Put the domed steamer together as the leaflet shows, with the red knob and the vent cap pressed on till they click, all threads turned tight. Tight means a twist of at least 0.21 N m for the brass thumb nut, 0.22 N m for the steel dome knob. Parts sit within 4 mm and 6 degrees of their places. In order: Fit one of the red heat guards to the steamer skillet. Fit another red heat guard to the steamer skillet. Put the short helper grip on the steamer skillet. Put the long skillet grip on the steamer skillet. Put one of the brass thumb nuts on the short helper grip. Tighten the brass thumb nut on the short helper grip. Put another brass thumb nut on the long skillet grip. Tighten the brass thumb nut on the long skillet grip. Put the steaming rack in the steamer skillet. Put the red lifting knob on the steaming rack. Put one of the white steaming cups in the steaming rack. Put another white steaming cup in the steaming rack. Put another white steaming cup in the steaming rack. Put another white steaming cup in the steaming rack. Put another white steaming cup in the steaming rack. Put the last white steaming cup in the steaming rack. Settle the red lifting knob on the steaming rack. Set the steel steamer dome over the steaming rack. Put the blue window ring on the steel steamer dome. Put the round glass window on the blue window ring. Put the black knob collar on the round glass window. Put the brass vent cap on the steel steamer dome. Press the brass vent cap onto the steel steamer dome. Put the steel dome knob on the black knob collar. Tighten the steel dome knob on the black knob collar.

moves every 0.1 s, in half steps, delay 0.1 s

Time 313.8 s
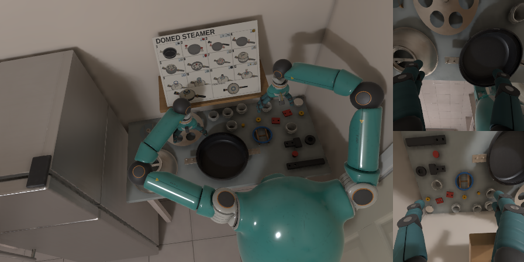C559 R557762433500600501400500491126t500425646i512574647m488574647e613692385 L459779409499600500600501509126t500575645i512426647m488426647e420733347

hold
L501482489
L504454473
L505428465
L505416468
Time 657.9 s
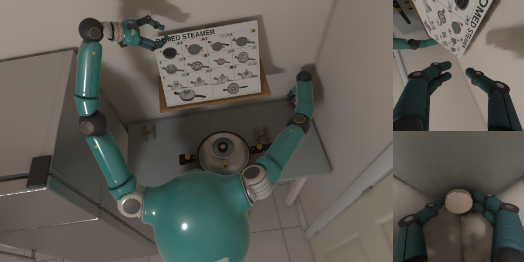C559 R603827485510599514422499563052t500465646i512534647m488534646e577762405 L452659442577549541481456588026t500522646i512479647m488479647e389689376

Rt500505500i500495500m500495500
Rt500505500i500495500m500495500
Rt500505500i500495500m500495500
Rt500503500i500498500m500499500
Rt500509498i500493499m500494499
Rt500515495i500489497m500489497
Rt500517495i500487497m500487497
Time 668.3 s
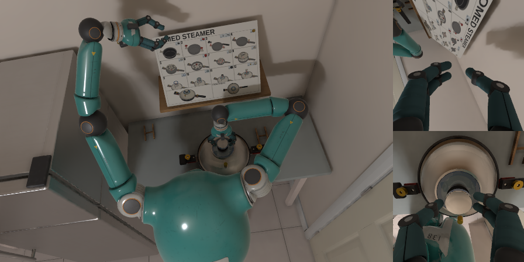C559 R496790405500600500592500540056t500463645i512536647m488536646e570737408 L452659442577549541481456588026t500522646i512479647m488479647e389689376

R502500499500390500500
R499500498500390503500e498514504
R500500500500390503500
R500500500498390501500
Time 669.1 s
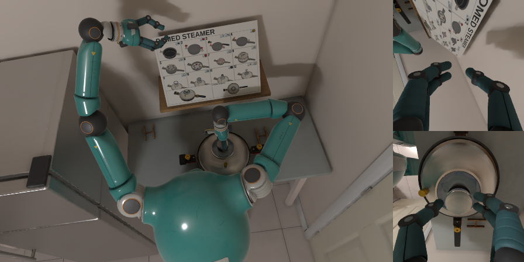C559 R496791405500600500462500592056t500463645i512536647m488536646e570745410 L451659442577549541481456588026t500522646i512479647m488479647e389689376

R501500502498390501500
R500500500498390501500
R500500500500388500500e494514505
R500500500501396502500
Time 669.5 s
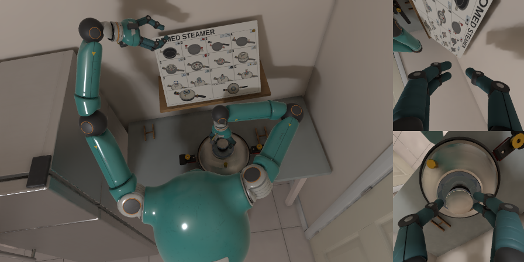C559 R496790405500600500403500524056t500463645i512536647m488536646e569748411 L452659442577549541481456588026t500522646i512479647m488479647e389689376

R500500500500436500500
hold
hold
hold
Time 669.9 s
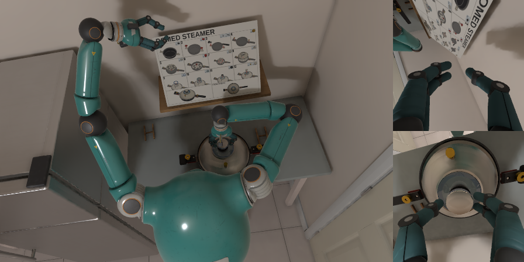C559 R496790405501600500400501506056t500463645i512535647m488536646e568750411 L451659442577549541481456588026t500522646i512479647m488479647e389689376

Rt500504500i500496500m500496500
Rt500505500i500495500m500495500
Rt500505500i500495500
Rt500505500i500495500m500495500
Rt500505500i500499500m500495500
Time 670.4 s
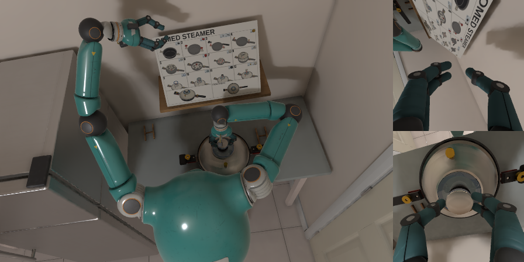C559 R496790405501600500400501506047t500468646i512531647m488532646e568750411 L451659442577549541481456588026t500522646i512479647m488479647e389689376

Rt500502500m500501500
Rt500507498i500494499m500495499
Rt500514496i500488497m500489497
R500500500500506500500t500520494i500483496m500484496
R500500500500546500500
R500500500500588500500t500519494i500484496m500484497
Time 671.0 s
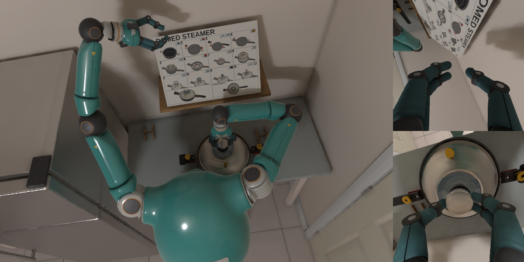C559 R496790405500600500401500512043t500470645i512530646m488530646e568749411 L451659442577549541481456588026t500522646i512479647m488479647e389689376

R500500500500606497500i500484496e502478496
R500500500500610497500
R500500500502610499500
R500500500502612499500
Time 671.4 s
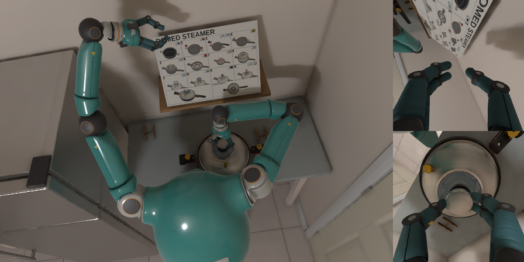C559 R496791405501600500439501579042t500470645i512530646m488530646e569745410 L451659442577549541481456588026t500522646i512479647m488479647e389689376

R498500501499610498500e503478495
R498500501499610498500
R501500502500610497500
R501500502502612499500
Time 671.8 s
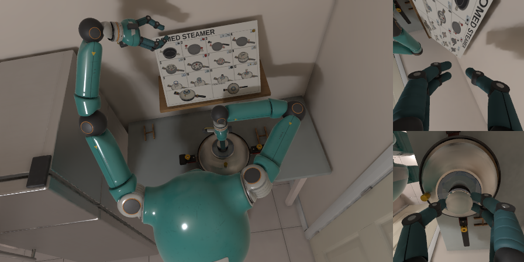C559 R496791405500600499518501598042t500470645i512529646m488530646e570741409 L451659442577549541481456588026t500522646i512479647m488479647e389689376

R498500501500610500500e507482492
R498500501500610500500
R500500503499610498500
R500500503499612498500
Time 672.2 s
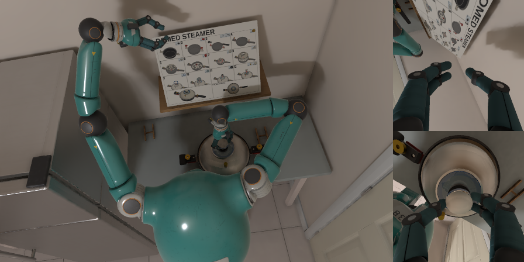C559 R496791405499600500584501554042t500470645i512529646m488530646e570738408 L452659442577549541481456588026t500522646i512479647m488479647e389689376

R501500502500612497500e502480493
R501500502500610497500
R501500502502610499500
R500500500502610499500
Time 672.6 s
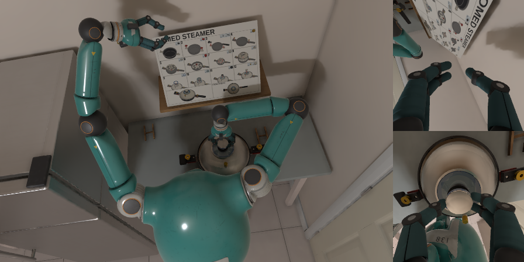C559 R496791405499600500596501473042t500470645i512530646m488530647e571734407 L451659442577549541481456588026t500522646i512479647m488479647e389689376

R500500500500610497500e499480496
R501500502499610498500
R500500500499610498500
R500500500500610497500
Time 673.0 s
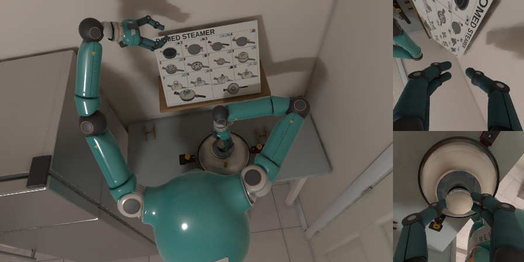C559 R496791405499600500546501411042t500470645i512530646m488530647e571731406 L451659442577549541481456588026t500522646i512479647m488479647e389689376

R502500499500612497500e496482495
R502500499499612498500
R502500499500612500500
R502500499500610500500e497484493
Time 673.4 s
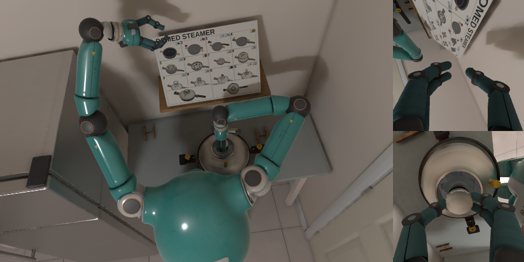C559 R496791405500600501455501411042t500470645i512530646m488530647e571728404 L451659442577549541481456588026t500522646i512479647m488479647e389689376

R500500500499610498500
R500500500499604498500
R500500500500566500500
R500500500500524500500
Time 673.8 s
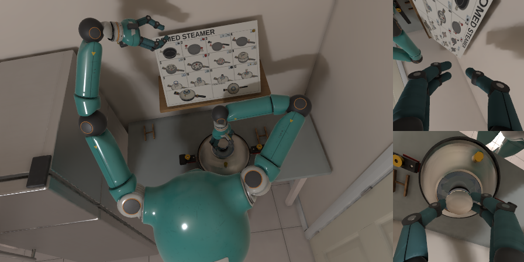C559 R496791405500600500410500457042t500470645i512530646m488530647e570725403 L452659442577549541481456588026t500522646i512479647m488479647e389689376

hold
hold
R500502500500496500500t500515496i500488497m500488497
R500502500500494500500t500505499i500496499m500496499
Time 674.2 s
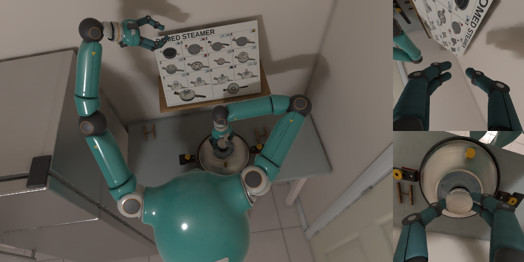C559 R496791405500600500408500461042t500470645i512530646m488530647e570725403 L451659442577549541481456588026t500522646i512479647m488479647e389689376

R500502500500492500500t500499500i500501500m500501500
R500502500500484500500t500498500i500502500m500502500
R500502500498446501500t500497500i500503500m500503500
R500500500498406501500t500496500i500504500m500504500e503510503
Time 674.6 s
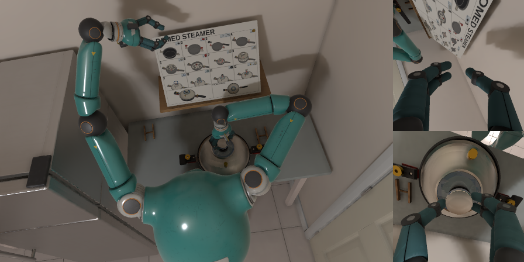C559 R496791405500600501413500450047t500468645i512532646m488532647e571726404 L451659442577549541481456588026t500522646i512479647m488479647e389689376

R498498501500388503500t500495500i500504500m500504500
R498500501500384503500
R500500500500382500500t500498500e499510506
R500500500500384500500
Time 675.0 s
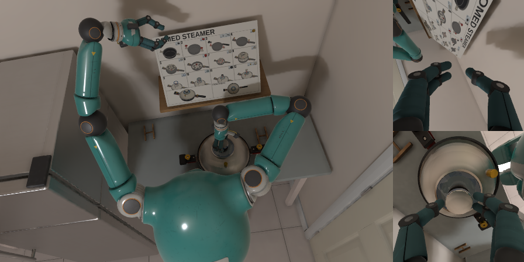C559 R496791405500600500479500402055t500463645i512535646m488535647e571729405 L451659442577549541481456588026t500522646i512479647m488479647e389689376

R499500498498384501500
R500500500498382501500
R500500500500382503500e503512503
R500500500500384503500
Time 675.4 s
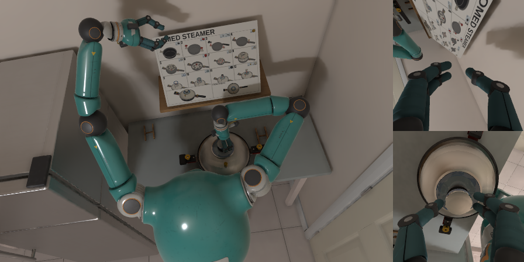C559 R496791405500600500570500429055t500463645i512536646m488536647e571732406 L452659442577549541481456588026t500522646i512479647m488479647e389689376

R499500498501384502500
R499500498501384502500
R502500499498384501500e498514504
R502500499498384501500
